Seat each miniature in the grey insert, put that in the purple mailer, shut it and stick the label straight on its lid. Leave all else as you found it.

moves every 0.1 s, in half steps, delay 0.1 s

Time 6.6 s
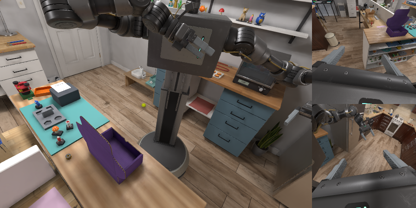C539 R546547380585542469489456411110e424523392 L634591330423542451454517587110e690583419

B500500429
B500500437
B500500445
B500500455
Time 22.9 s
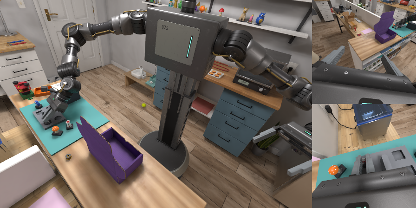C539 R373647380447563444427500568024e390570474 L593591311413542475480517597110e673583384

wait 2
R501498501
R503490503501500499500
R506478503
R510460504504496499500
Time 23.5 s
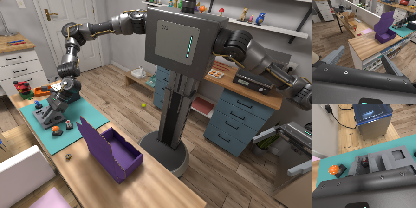C539 R373646380447564444427500568024e390569475 L593591311413542475480517597110e673583384

R518448502507492496532
R528450494513482493500
R537464483517476492500
R544480476521472487500
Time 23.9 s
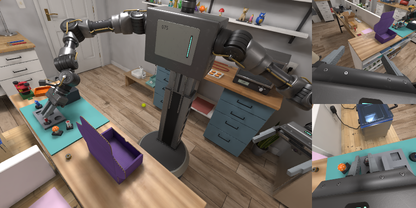C539 R378637380454569444422499562034e388563475 L593591311413542475480517597110e673583384

R548490472523472486500
R551496472523470486500
R550498473523470489500
R545504478523470489500
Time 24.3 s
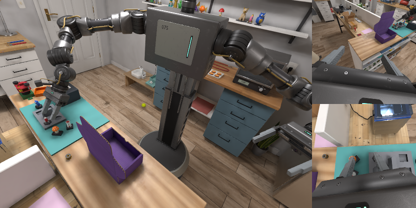C539 R387636374471580447411498546056e389559467 L593591311413542475480517597110e673583384

R543510480520472489500
R531514486516478490500
R520516492511486492500
R510512496507492496500
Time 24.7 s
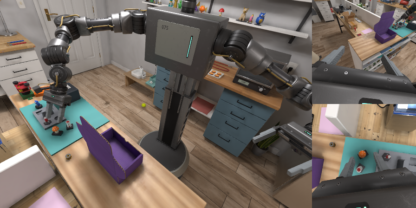C539 R394637371484587453405499530056e390557460 L593591311413542475480517597110e673583384

hold
hold
hold
R500500500
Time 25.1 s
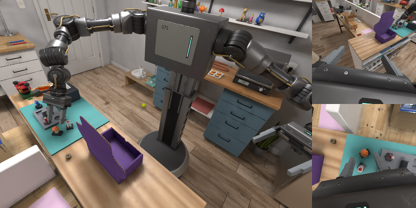C539 R395639371487588455404500528056e391558459 L593591311413542475480517597110e673583384

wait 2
R500508497500500500497
R499518493
R496532487e507514482
R494540483500500500497e509514477
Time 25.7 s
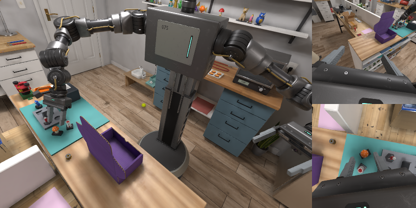C539 R395642369487588455404500528053e391559457 L593591311413542475480517597110e673583384

R493540482500500500497e510518476
R496532484
R496524490500500500497
R499514493
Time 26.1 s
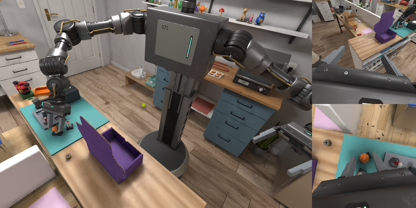C539 R394649366487589455404500528047e393562454 L593591311413542475480517597110e674583384

hold
R500502500
hold
R499500501500500500497
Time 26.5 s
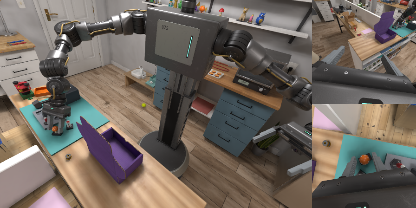C539 R393649366487588455404500528044e393563453 L593591311413542475480517597110e674583384

hold
R500500500500500500497
hold
R500500500500500500497
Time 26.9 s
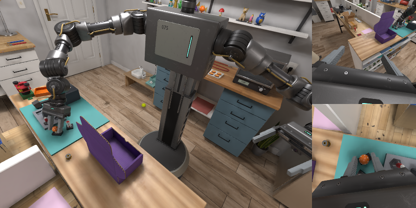C539 R393649366487588455404500528041e393563453 L593591311413542475480517597110e674583384

hold
R500500500500500500497
hold
R501500501500500500497
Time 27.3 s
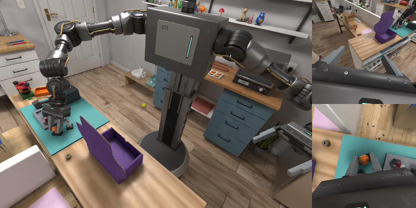C539 R393649366487588455404500528035e393563453 L593591311413542475480517597110e674583384

hold
R499500501500500500497
hold
R500500500500500500497
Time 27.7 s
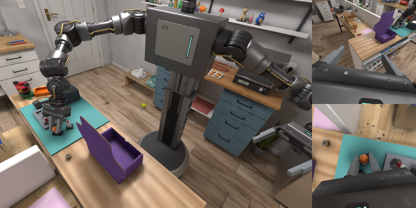C539 R393649366487588455404500528028e393563453 L593591311413542475480517597110e674583384

hold
R500500500500500500497
R500500500
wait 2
R500488500
R499474501500502500500
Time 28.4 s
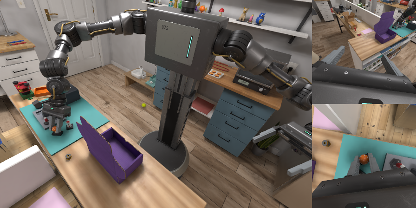C539 R393649366487589455404500528027e393563453 L593591311413542475480517597110e674583384

R493446507500506500500
R486428517500512500500
R472420531500520500500
R455430545500528500500
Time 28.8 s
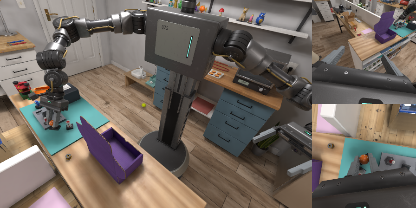C539 R390635370483588457407500537027e391556457 L593591311413542475480517597110e674583384

R436452558500534500500
R420472567500536500500
R412488573500538500500
R411494574500538500500
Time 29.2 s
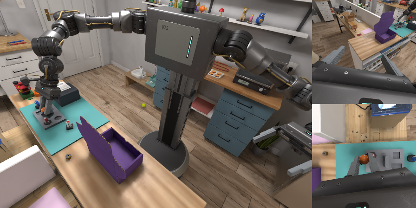C539 R375630383473588462419500558027e388552467 L593591311413542475480517597110e674583384

R415500576500540500500e493490547
R422506577500538500500
R443522576500536500500
R466540573501532501500
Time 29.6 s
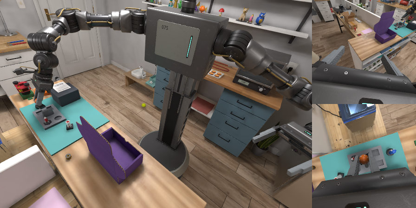C539 R361632398464588470436500577027e387552476 L593591311413542475480517597110e674583384

R491558565501526501500
R508566554500518500500
R513556535500512500500
R508538520
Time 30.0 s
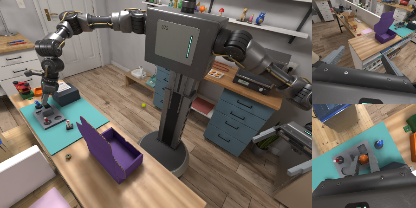C539 R362643406461588474445500583027e387557482 L593591311413542475480517597110e674583384

R504518507
hold
hold
R500500500
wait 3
R500502500
R500504500501502499500
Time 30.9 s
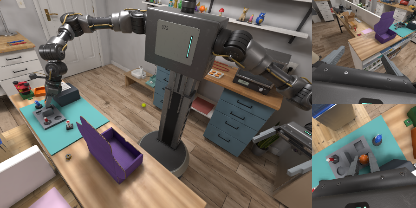C539 R362645407461588474445500584027e387558482 L593591311413542475480517597110e673583384

R499506501
R499508499
R500510500
R500510500
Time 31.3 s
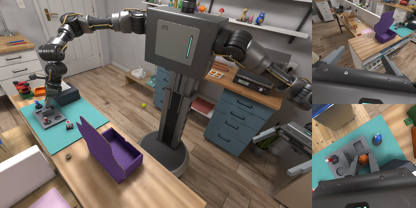C539 R362646407461589475446500584027e388559481 L593591311413542475480517597110e674583384

R501510501
R501514501
R503516500
R499510499
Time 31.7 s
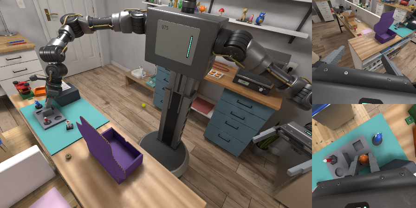C539 R362648407461589475446499584027e388560481 L593591311413542475480517597110e674583384

hold
R500506500
hold
hold
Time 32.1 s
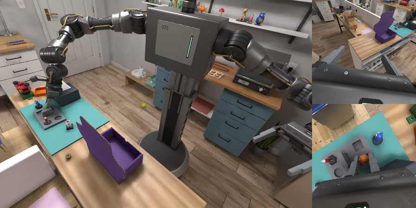C539 R362649407461588475446500584027e388560481 L593591311413542475480517597110e674583384

R499502499
hold
hold
hold
R500500500
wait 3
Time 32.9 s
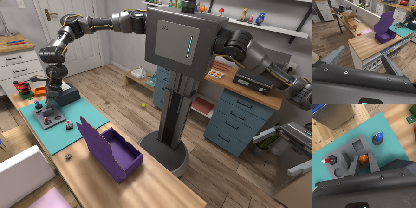C539 R362649407461589475446499584027e388560481 L593591311413542475480517597110e674583384

R500500500500500500512
hold
hold
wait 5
R500498500
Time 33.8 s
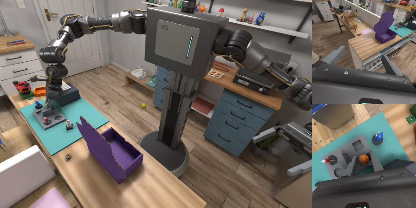C539 R362649407461589475446499584039e388560480 L593591311413542475480517597110e674583384

R501490501
R503478503
R500456506499498501500
R493442510497492503517
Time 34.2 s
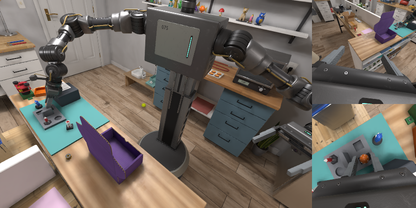C539 R362645408461589475446500584039e387558482 L593591311413542475480517597110e674583384

R476444518494484506500
R457456525493476507500
R445478532491472508500
R440496534491470511500
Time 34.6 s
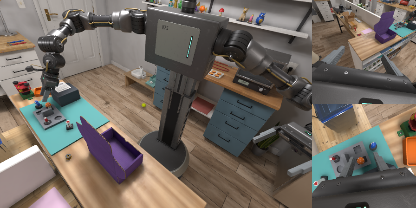C539 R356636412461586466435500576056e388554494 L593591311413542475480517597110e673583384

R453512527493476510500
R469516517494482506500
R486512506
R494508503499496501500
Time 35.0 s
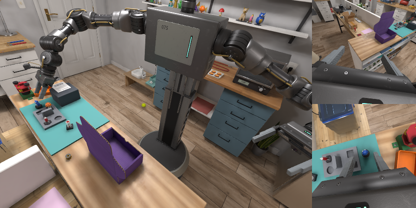C539 R349638416462583458425500567056e389555500 L593591311413542475480517597110e674583384

hold
hold
hold
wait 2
R499508496503500497497
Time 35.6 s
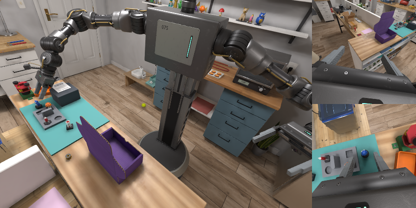C539 R348639416462582458425500566056e389556501 L593591311413542475480517597110e674583384

R494516491506500494500
R489528486510500490500
R483536483513500490497
R485538482511498492497
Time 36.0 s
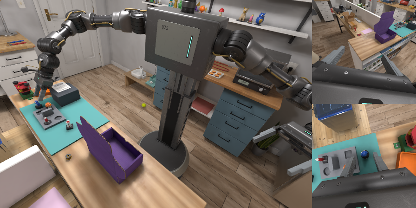C539 R347643413467586462425500566052e388557493 L593591311413542475480517597110e674583384

R487532484
R492522491503500497497
R496514496
R497506500500500500497
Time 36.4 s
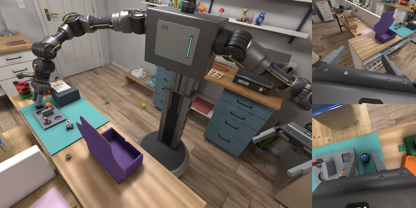C539 R345649411469588465425500566044e388560487 L593591311413542475480517597110e673583384

hold
R500500500500500500497
hold
R500498500500500500497
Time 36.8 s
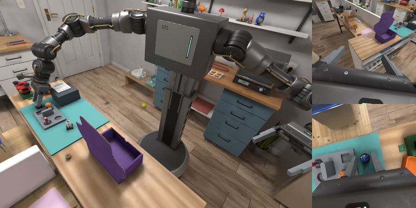C539 R345649411469588465425500566041e388560487 L593591311413542475480517597110e674583384

hold
R500500500500500500497
R500500500
R500500500500500500497
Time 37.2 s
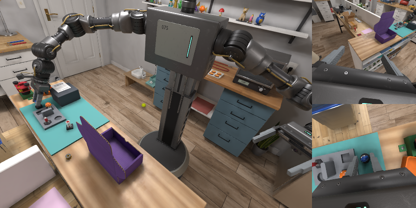C539 R345649411469588465425500566035e388560487 L593591311413542475480517597110e674583384

hold
R500500500500500500497
hold
R500500500500500500497
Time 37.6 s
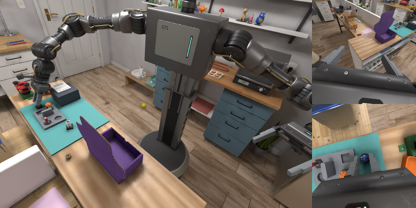C539 R345649411469588465425500566029e388560487 L593591311413542475480517597110e674583384

hold
R500500500500500500497
hold
R500500500500500500497
